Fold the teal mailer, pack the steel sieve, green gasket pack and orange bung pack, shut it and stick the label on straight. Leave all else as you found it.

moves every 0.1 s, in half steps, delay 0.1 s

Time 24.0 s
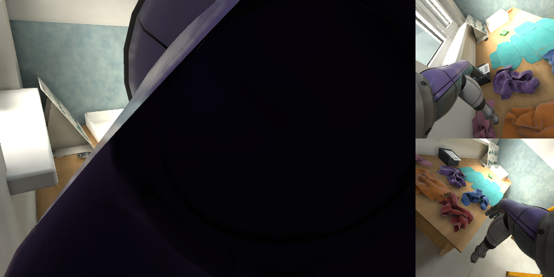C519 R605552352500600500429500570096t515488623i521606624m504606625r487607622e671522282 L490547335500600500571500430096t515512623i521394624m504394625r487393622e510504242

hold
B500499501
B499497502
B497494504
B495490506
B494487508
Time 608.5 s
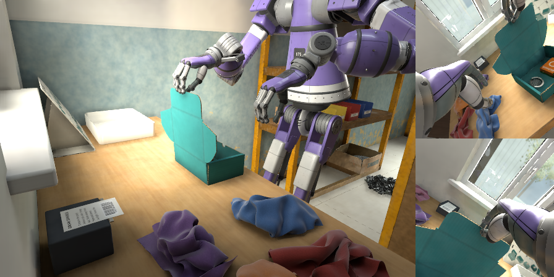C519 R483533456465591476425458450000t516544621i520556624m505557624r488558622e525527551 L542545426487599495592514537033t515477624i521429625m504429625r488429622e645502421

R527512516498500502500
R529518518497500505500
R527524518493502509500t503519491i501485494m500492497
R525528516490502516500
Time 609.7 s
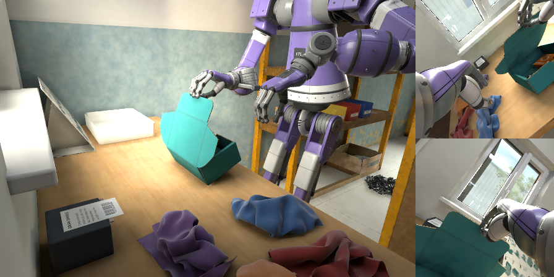C519 R494540463434561456449420467000t517545621i523556624m505557625r487558622e541537569 L542545426487599495592514537033t515477624i521429625m504429625r488429622e645502421

R513538506485500522500
R509540505490500514500
R505542503495500507500
R502540502
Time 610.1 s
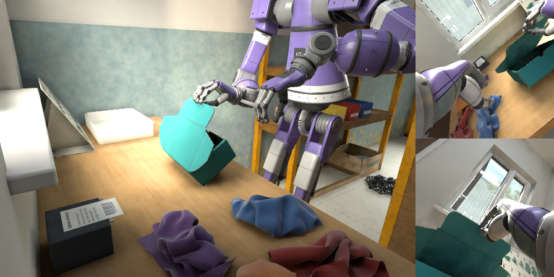C519 R496546465426546451462411475000t517545621i523557625m505557625r488558621e544538570 L542545426487599495592514537033t515477624i521429625m504429625r488429622e645502421

R500530500
hold
hold
hold
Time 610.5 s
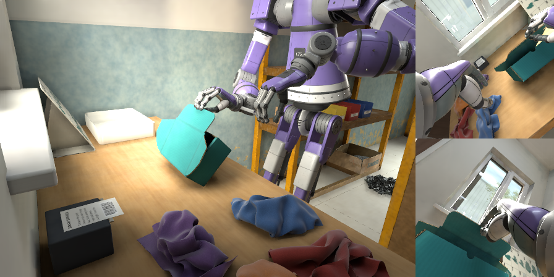C519 R496550465426545451463411475000t517545621i523557625m505557625r488558621e544538569 L543545426487599495592514537033t515477624i521429625m504429625r488429622e645502421

R498500498502500498500
R495490497501500496500
R500486500501500496500t501519491i497484493r500497499 L500502500500502500500
R507486505501500496500 L500504502
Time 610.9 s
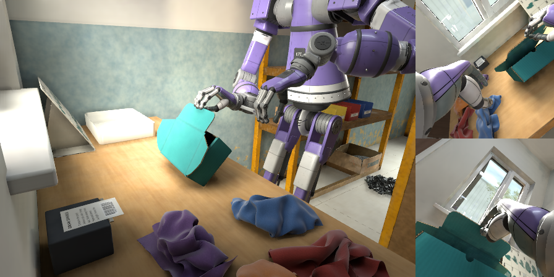C519 R496548465426546451461411475000t517545621i523557625m505557625r488558621e544538570 L542545426487599495592514537033t515477624i521429625m504429625r488429622e645502421

R518488509503500495500 L503516510503504504500
R524488514 L505528517507508507500
R527488516502500498500e507500519 L510544527512514510500
R527490516e507500517 L511556535514520512500
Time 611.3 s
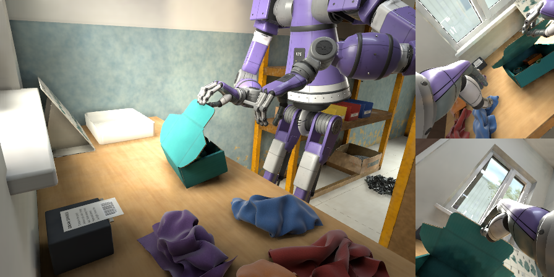C519 R500545467427549452459413473000t516545621i521557625m505556624r487556621e546538573 L543550429484599499593516533033t515477624i521429625m504429625r488429622e648502422

R529492516502500498500e511502517 L515572542517524516500
R528496514501500496500 L515580546519526517500
R524496514501500496500 L517574544517522516500
R520496513501500496500 L511556535512518512500
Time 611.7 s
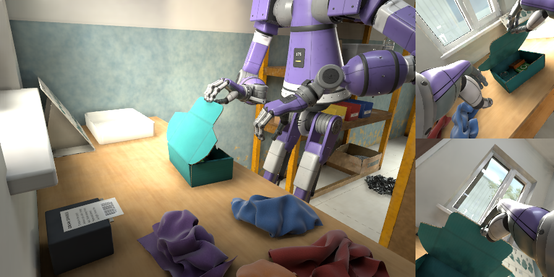C519 R506544470429551452457414472000t516545621i521557625m505556624r487556621e548539577 L546565439474595515595523519033t515477624i521429625m504429625r488429622e652503425

R518498509503500495500 L507536521509510507500
R511500506
R507500503502500498500
R505500503
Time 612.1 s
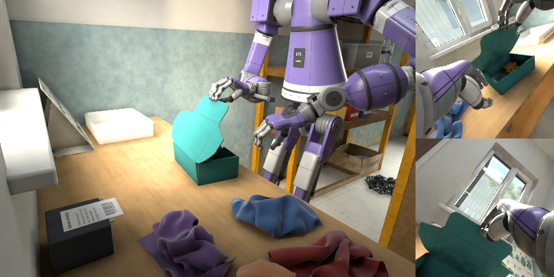C519 R509544472430554453455416470000t516545621i521557625m505556625r487556621e550539578 L547571442471593521595527514033t515477624i521429625m504429625r488429622e652504425

hold
hold
hold
R500500500t501520490m500494497r500499500 L471510508493512493500t500506500i500494500m500494500r500494500
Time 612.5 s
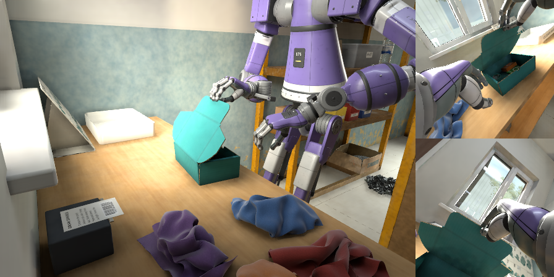C519 R510544473430555453455416470000t516545621i521557625m505556625r487556621e550539579 L547571442471593521595527514033t515477624i521429625m504429625r488429622e652504425

L442522515486522488500t500503500i500497500m500497500r500497500
L431524515486522486500t500508500i500493500m500493500r500492500
L439522513490518489500t500502500i500499500m500498500r500498500
L447520512493512493500t500507500i500494500m500493500r500493500
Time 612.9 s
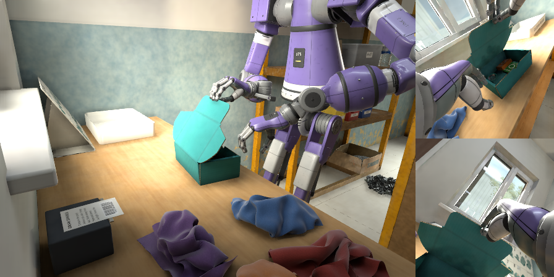C519 R510543473430554453455416470000t516545621i521557625m504556625r487556621e550539579 L534576445482597516598519498046t515484624i521423625m504423625r488422622e635508422

L453518511t500510500i500490500m500490500r500490500
L461516510t500511500i500489500m500489500r500489500
L469516507
L483518505
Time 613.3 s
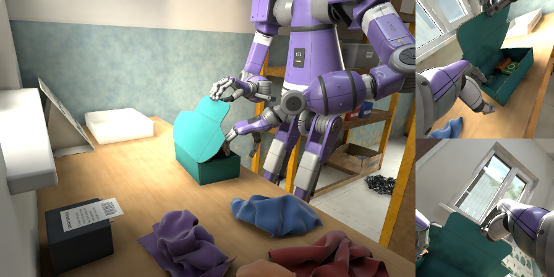C519 R510543473430555453455416470000t516545621i520557625m504556625r487556621e550539579 L526579447484598515598517495067t514494624i521412625m504412625r488411622e626512424

L494520503
L502522500
L500520500
L502516500
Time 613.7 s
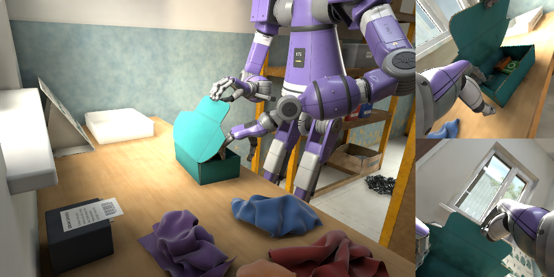C519 R510543473430555453455416470000t516545621i520557625m504556625r487556621e550539579 L524582447482597515598519495068t515495624i521412625m504412624r488410622e625514425

hold
Lm499499502
hold
R502504502
R524524511498502502500
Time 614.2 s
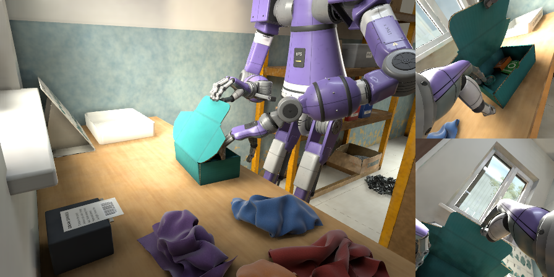C519 R510544473430555453455416470000t516545621i520557625m504556625r487556621e550539579 L525583447481597515598520495069t515495624i521412625m505411624r488410622e625514425

R543546520497502505500 Lm499499503
R541552520493502509500
R531546516492502513500
R520538509490502516500 Lm498499502
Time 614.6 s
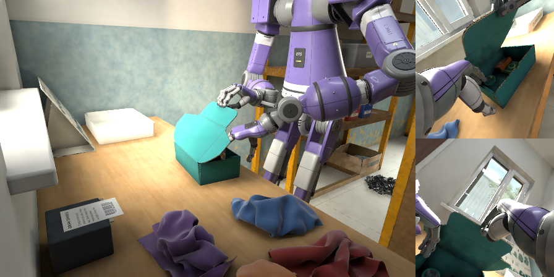C519 R518552477427549453459413474000t516545621i520557625m504557625r487557621e556540581 L525582447481597514598520495069t515495624i521412625m505411625r488410622e625514425

R513532506490502516500
R507524503490504516500
R500516500492504513500t500520490
R493510497493502509500 Lm499498502
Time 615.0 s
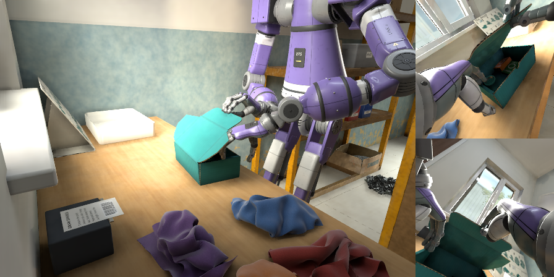C519 R521556478421536451469407481000t516545621i521557625m504557625r487557622e557540577 L525583447480597514598521495069t515495624i521412625m504411625r488410622e626514425

R489508496497502507500
R489506496
R493504495500500500500 Lm499501502
Lm499504501
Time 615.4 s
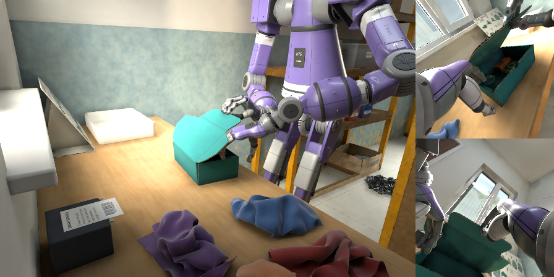C519 R520557478418531451473405484000t515545621i520557625m504557625r487557622e556540576 L525583447480597514598520495071t515495624i521412625m504407626r488410622e625514425

hold
R493500497 Lm499505501
R480488491 Lm500506501
R463476485 Lm500507501
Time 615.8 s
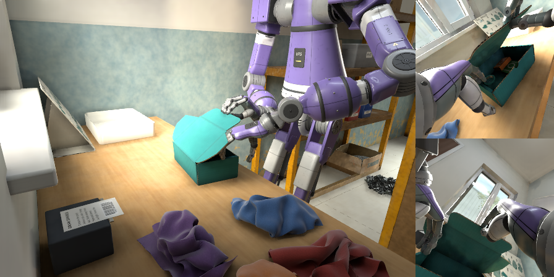C519 R519556477419531451473405484000t515545621i520557625m504557625r487557622e555540576 L525583447480597514598521495071t515495624i521412625m503407626r488410622e625514425

R452468479 Lm500508500
R450464475
R447466472502502498500 Lm501509500
R443470470502504498500 Lm501510500
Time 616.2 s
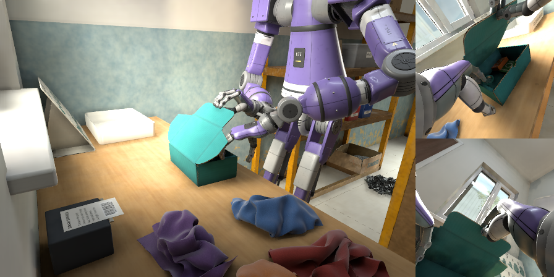C519 R510549474419531451473405484000t515546621i520557625m504558625r487559622e551539574 L524583447481597514598520496071t515495624i521412625m502407626r488410622e625514425

R447484472500504500500t502518491m500491496r501494498 Lm502511500
R454502475500504502500 L505514503501502494500
R458518478498504502500 Lm502510500
R462522477497502505500t503515492m501488494r502488496 Lm501511500
